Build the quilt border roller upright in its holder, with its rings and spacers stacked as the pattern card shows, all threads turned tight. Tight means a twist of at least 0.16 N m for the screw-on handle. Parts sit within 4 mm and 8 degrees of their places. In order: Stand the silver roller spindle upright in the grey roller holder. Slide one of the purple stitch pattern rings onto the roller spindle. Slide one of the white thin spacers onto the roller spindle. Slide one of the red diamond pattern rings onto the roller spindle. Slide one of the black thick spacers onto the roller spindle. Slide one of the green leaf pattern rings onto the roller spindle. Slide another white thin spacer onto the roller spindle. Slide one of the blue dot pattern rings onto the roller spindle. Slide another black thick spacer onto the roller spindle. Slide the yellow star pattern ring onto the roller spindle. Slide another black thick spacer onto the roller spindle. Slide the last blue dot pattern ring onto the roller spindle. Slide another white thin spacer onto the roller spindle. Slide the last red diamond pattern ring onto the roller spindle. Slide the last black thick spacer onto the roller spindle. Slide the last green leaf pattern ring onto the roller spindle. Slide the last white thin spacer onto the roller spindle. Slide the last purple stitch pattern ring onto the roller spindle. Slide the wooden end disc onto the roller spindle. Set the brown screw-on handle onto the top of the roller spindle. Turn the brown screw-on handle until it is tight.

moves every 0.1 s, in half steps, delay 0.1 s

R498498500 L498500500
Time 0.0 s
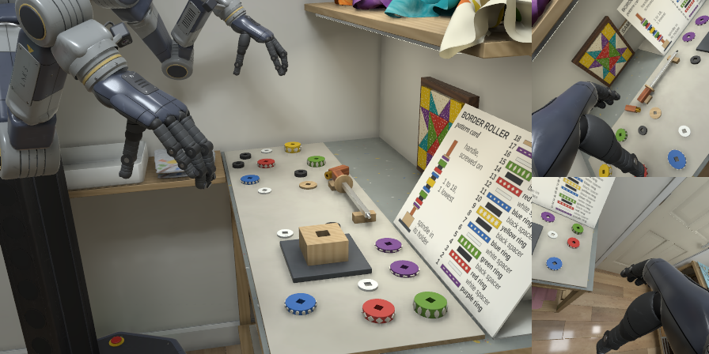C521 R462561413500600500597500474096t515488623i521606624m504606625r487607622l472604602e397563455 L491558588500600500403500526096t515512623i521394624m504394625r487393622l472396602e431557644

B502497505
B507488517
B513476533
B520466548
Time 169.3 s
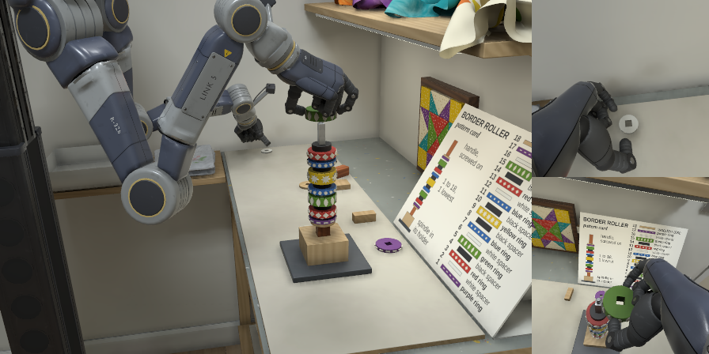C521 R519559473504588546600500490033t515514611i515579611m506545563r490543556l478542551e451580444 L491626653543588518538500407029t516483607i516423608m507457574r490460566l478461560e407588586

R501498526500502500500 L507524518
R502500536 L511530522
R502500536 L509530522
R501502528500502500500 L505530512
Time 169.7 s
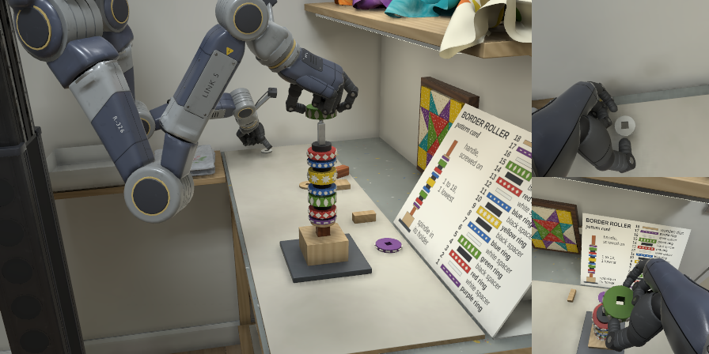C521 R520559478505589546599500489033t515514611i515579611m506545563r490543556l478542551e452580447 L493632656543588518538500407027t516483607i516424608m507457574r490460566l478461560e409587590

R499506516 L502524504
R496514504 L500512500
R498518498
R500518498
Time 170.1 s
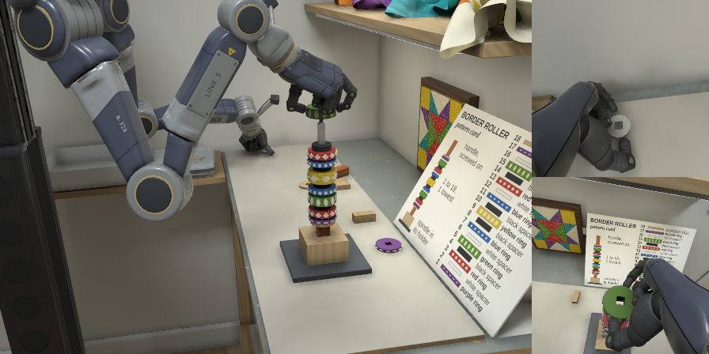C521 R520561482505589546599501489033t515514611i515579611m506545563r490543556l478542551e450581448 L494636658543588518538500407027t516482607i516424608m507457574r490460566l478461560e410586591

R498518500 L498502498t500500499
R498524500
R498530500
R498532500
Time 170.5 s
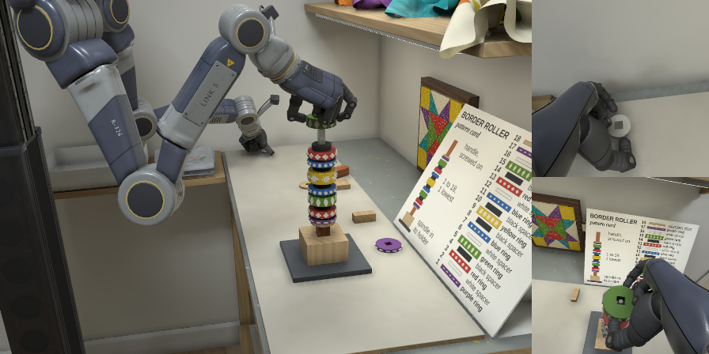C521 R520566482505589546599501489033t515514611i515579611m506545563r490543556l478542551e445584449 L494636658543588518538500407027t516482606i516424607m507457574r490460566l478461560e410586591

R498530498
R498522498
R498514500 Lt500500501
R498508500
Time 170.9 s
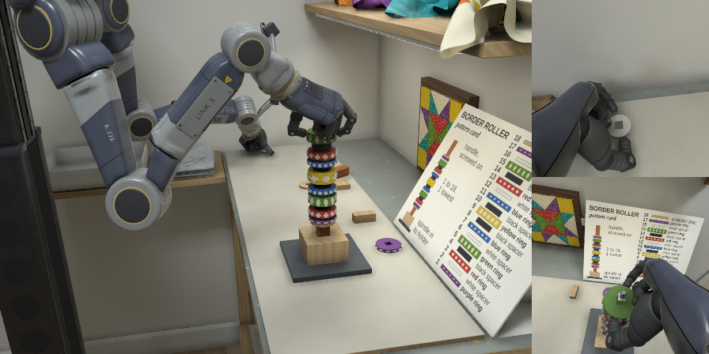C521 R520572482505588546599500488033t515514611i515579611m506545563r490543556l478542551e440586451 L493636658543588518538500407027t516482606i516424607m507457574r490460566l478461560e410586591

hold
hold
Lt499501500
Rt500504499i501496499 Lt500496500i501504500
Rt500501500i500498500 Lt500495500i500505500
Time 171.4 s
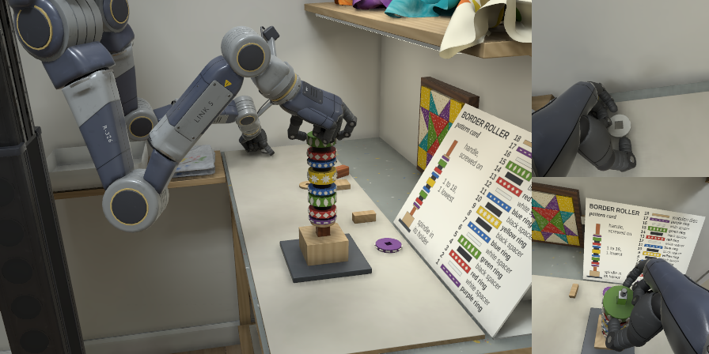C521 R520573482505589546599500488033t515514611i515579611m506545563r490543556l478542551e440586451 L493636658543588518538500407026t517482607i516425608m507457574r490460566l478461560e410586590

Rt500499501i500501501
Rt500498504i500502504 Li501505500
R498498500t500498505i500502505 Li501505500
R498498500t500499503 Li501505500
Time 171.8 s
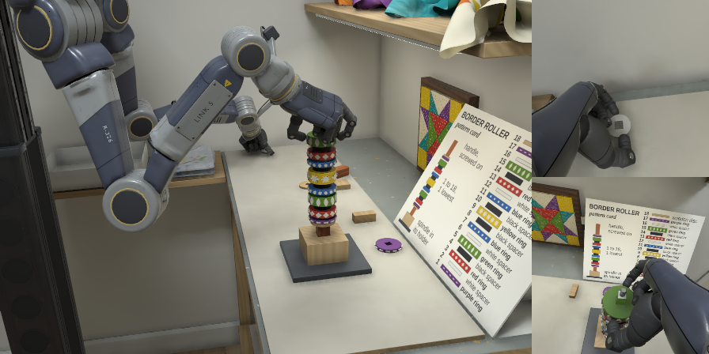C521 R520573482505588546599500488037t515511615i515582615m506545563r490543556l478542551e440586451 L494636657543588518538500407019t517478607i517431608m507457574r490460566l478461560e410586590

Rt500499501i500501501m500499503r500499502l500499501 Lt499501499i500501499
Rt500499500i500501500m500500506r500497503l501497503 Lt499498499i500502499m500500498r500499498l501500498
Ri500502500m500500506r500498506l500499504 Lm500500497r500500497
R498498498t500499500m500500506r500499504l500499503 L498500500t500496499i501504499m500500497r500500497l501500497
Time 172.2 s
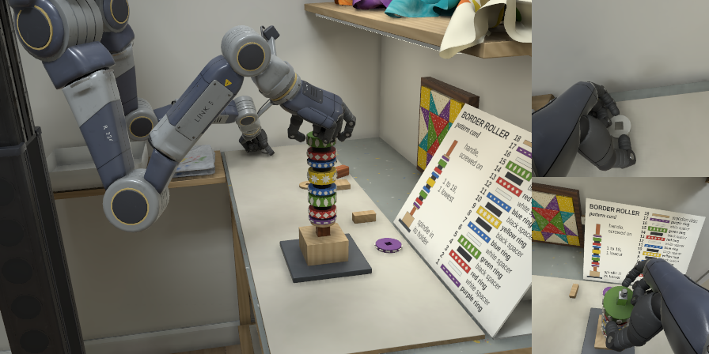C521 R520573482505588546599500488039t515510616i515583616m506544568r490540559l478540553e440586451 L494636657543588518538500407019t517478606i517431608m507457572r490460564l479461558e410586590

R498496496m500499505l500499506 Lt500495499i501506498m500500497r500500497
R497494484m500499504r500500502 Li501507498m500500497r500500497l501500497
R495492468 Lm500500497r500500497
R494492446500504500500r500500502
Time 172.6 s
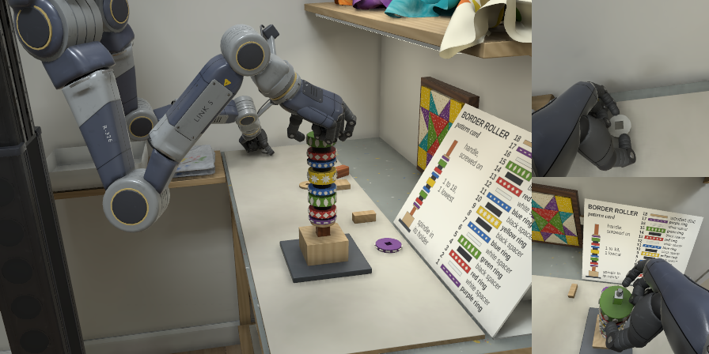C521 R520572479505588546599501488039t515510616i515584617m506543573r490540563l478539559e441586451 L493636657543588518538500407018t518477607i517431608m507457569r490460561l479461555e410586590

R497500432500508500500r500500502 L498498498m500500497r500499497l500500498
R507522434500518504500 L499482488500504500500
R515544445498528508500r500500502l501500500 L503462474500508500500i500506498m500500497l500499498
R518554449496534508500 L508448448500516500500t499498499i500504499m500499498r499499499
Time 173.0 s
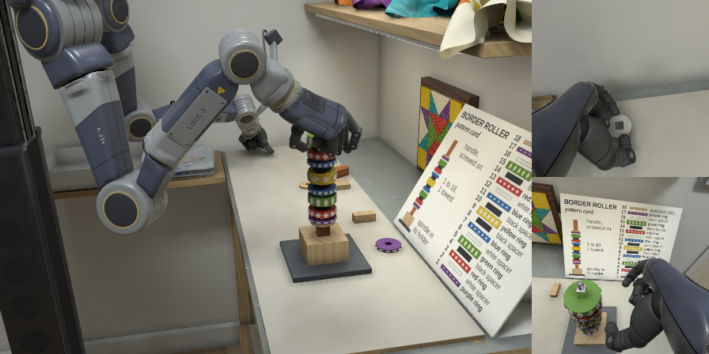C521 R522576465508589545597503476039t515510616i515584617m506543574r491540565l478539559e438587450 L494632655544588516535500406018t518477607i517431608m507457565r490459558l479461553e409587589

R518554449496534508500 L508448422500524500500m500499500r499499500l500498500
R518554449496534506500 L510450407500528500500m500500502r500499501l500499501
R520556449496534502500 L512450405500528500500m500500502
R518558451498534496500 L514452405500526498500t500497498i501505498
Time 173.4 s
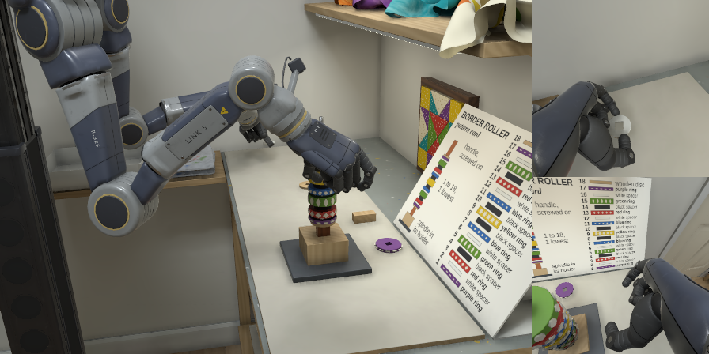C521 R526589454515590540587507452039t515510616i515584617m506543574r491540566l479539559e433588452 L496621636546589508517500401019t517477607i517431608m507456566r490458558l478459553e404590578

R516554451500534490500 L514456403500526498500t500496498i501506498m500499499r500500499l500500499
R516552451499534488500 L511458401500528500500m500499498r500499498
R514550455500532490500 L512458403500528500500t500495498i501507497l500499498
R512540465500524492500 L514458403500528500500m500500498
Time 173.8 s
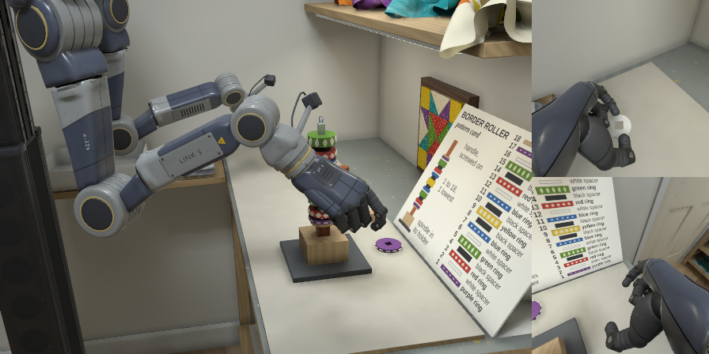C521 R531600443530589535573502432039t515510616i515584617m506543574r491540566l479539559e426590456 L499612614547588498496500400019t517477607i517431608m507455564r490457557l478459552e401590570

R509528476500518496500 L514458403500526500500
R503514488498510498500 L513460401500526500500r499500499
R500504496 L513460401500526500500
L512460403498526500500e513498531
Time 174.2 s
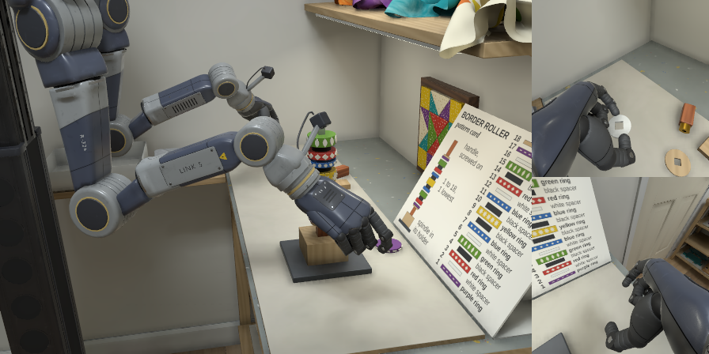C521 R532605439535588531567500426039t515510616i515584617m506543574r491540566l479539559e425590457 L503603592545588490477501403019t517477607i517431608m507455563r490457556l478458551e401590569

L512460403498526500500e526498547
L514462403500526500500e538494552
L515462401500528500500t500496498i501506498e555490556
L513460401498528500500e567484553
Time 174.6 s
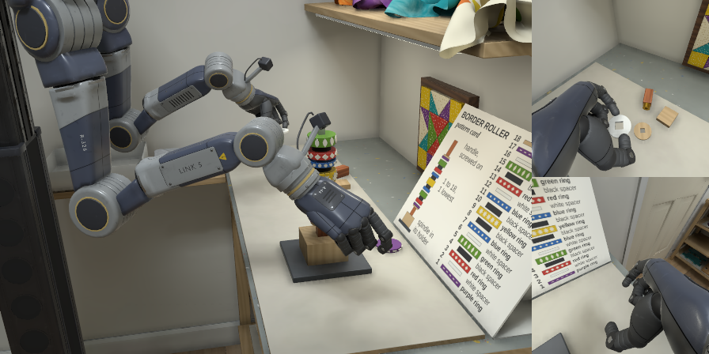C521 R532605439535588531567500426039t515510616i515584617m506543574r491540566l479539559e425590457 L506594570543588481458501409019t517477607i517431608m507455563r490457556l478458551e409589580

L513462401498526500500t500495498i501507497e578480542
L513460401498526500500e585476530
L513460401498526500500e589472516
L513460401500526500500e586468504
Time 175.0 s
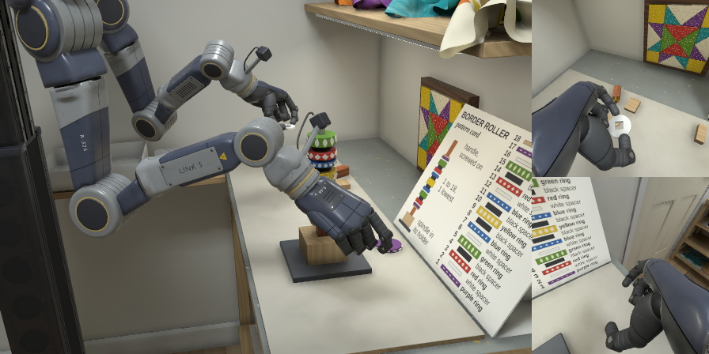C521 R532605439535588531567500426039t515510616i515584617m506543574r491540566l479539559e425590457 L509586548538588473441500419019t517477607i517431608m507455563r490457556l478458551e427584587

L513460401500528500500e584466492
L513460401498528500500e581464482
L514460403498526500500
L514460403500526500500
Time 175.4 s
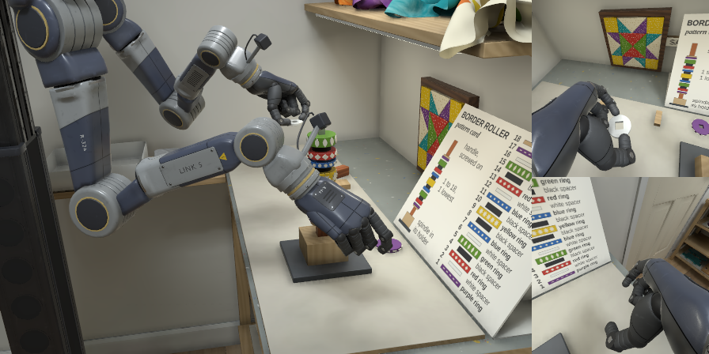C521 R532605439535588531567500426039t515510616i515584617m506543574r491540566l479539559e425590457 L512577526531588466426500432019t517477607i517431608m507455563r490457556l478458551e445576583

L513460401500526498500
L513458401498526498500e560456457
L514458403498528500500e556454457
L514460405500526500500e548454454
